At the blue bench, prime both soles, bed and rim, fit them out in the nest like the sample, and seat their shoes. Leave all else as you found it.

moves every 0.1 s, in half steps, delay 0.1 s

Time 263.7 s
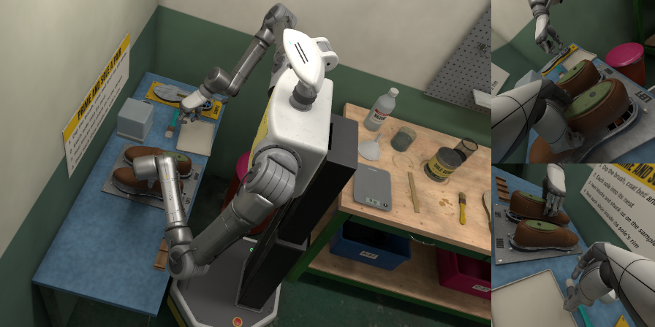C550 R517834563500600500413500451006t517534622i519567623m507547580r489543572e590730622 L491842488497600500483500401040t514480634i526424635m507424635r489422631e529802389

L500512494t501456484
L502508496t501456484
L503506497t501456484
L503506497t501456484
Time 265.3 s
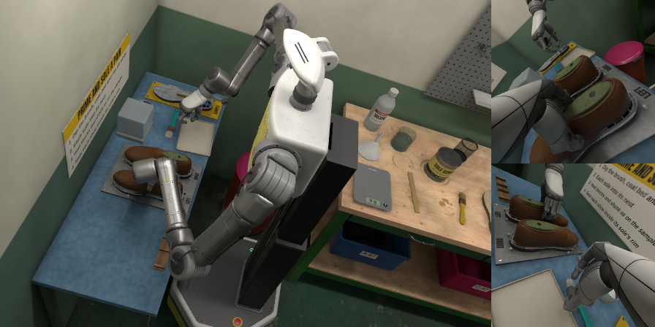C550 R517834563500600500413500451006t517534622i519567623m507547580r489543572e590730622 L491845488496600500483500401046t513483634i526422635m507421636r489419631e529802388

L503492497t500501500i500498500m500498500r500498500
L501464499t500503499i500494500m500494499r500494500
L502436496t499505500i499489501m500490500r500489499
L502428484500494500500t499506500i499488500m500489500r500489500e490494493
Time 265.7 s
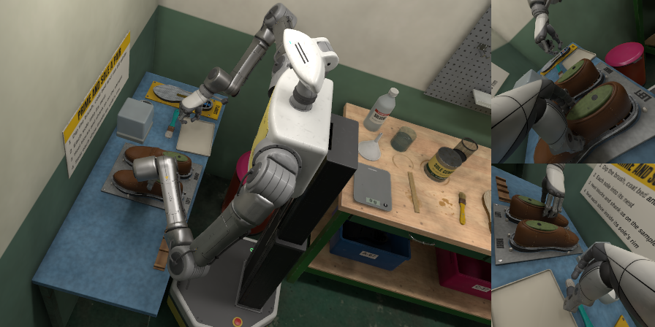C550 R517834563500600500413500451006t517534622i519567623m507547580r489543572e590730622 L491836487496600500484500401058t512487634i526412636m507413635r489410631e527801388

L502438468501484499500t499506500i499491500m500491500r500491500e508500482
L506458437500470497500i500496500r500497500e539506460
L507478408500456497500t500502500i500499500
L508496397500448497500r500501500
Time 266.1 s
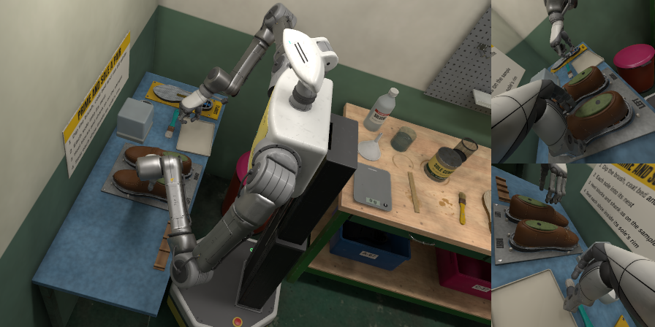C550 R517834563500600500413500451006t517534622i519567623m507547580r489543572e590730622 L492828472498600501510501400069t512492633i525407635m507406635r489405631e536802379

L509508396499446499500
L508516397499446499500
L508520397499448499500t500499500e612504464
L508520397499448499500
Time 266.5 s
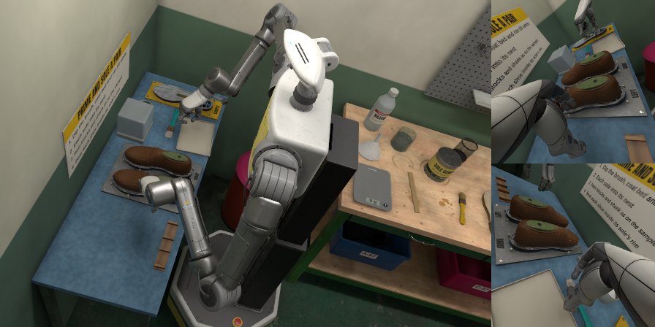C550 R517834563500600500413500451006t517534622i519567623m507547580r489543572e590730622 L493831453499600500543501410069t512492634i525407635m507406635r489406631e559803368

L507520403499450499500
L505514438499468499500
L502506476
L502502496499498501500
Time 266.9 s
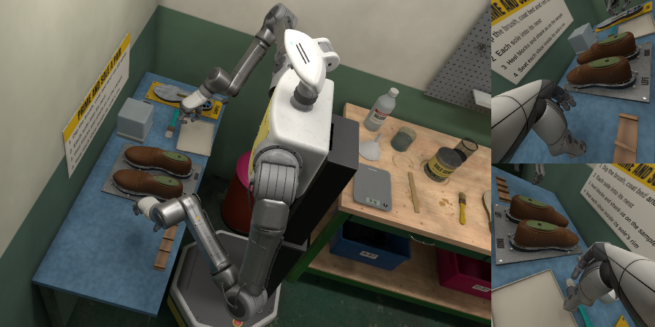C550 R517833563500600500413500451006t517534622i519567623m507547580r489543572e590730622 L494833440500600500563500423069t512491634i525407635m507406635r489406631e573803365

hold
L501500499
hold
hold
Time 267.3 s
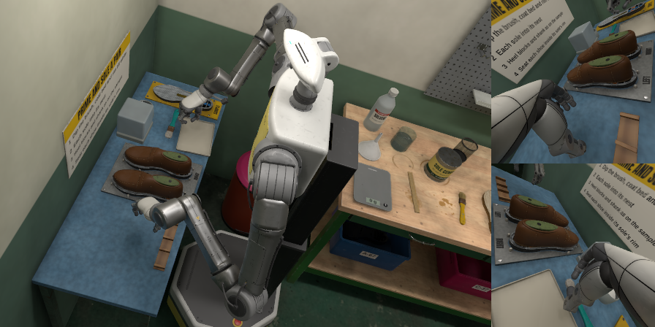C550 R517834563500600500413500451006t517534622i519567623m507547580r489543572e590730622 L494833440500600500564500423069t512491634i525407635m507406635r489406631e573803365

hold
hold
hold
hold
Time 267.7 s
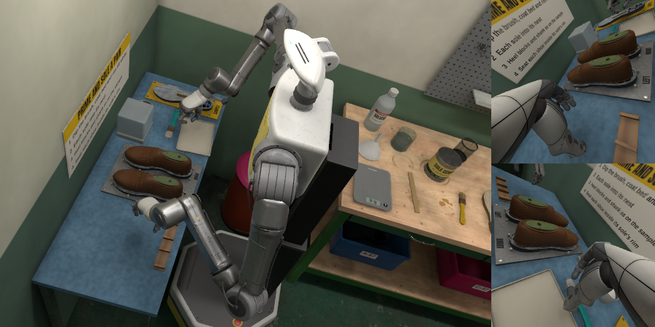C550 R517834563500600500413500451006t517534622i519567623m507547580r489543572e590730622 L494834440500600500564500423069t512491634i525407635m507406635r489406631e573803365

hold
hold
hold
hold
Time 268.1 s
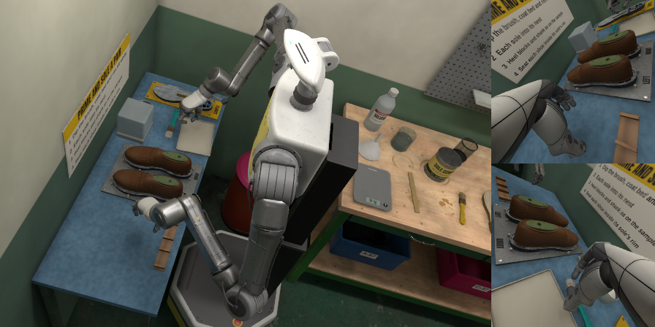C550 R517834563500600500413500451006t517534622i519567623m507547580r489543572e590730622 L494834440500600500563500423069t512491634i525407635m507406635r489406631e573803365

done
